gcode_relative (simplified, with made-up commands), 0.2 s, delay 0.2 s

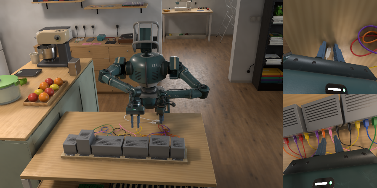R 633 -37 134, 42 1 -91, -2 -100 -2, 25. L 375 119 13, 0 0 -100, 98 -21 0, 25. Base. Camera 1988 154 1020, -89 -10 -44, -9 100 -4

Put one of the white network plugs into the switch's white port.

T2 G91 G1 X0.1 Y0.1 Z-0.3 A0.0 B0.0 C0.0 S1.7
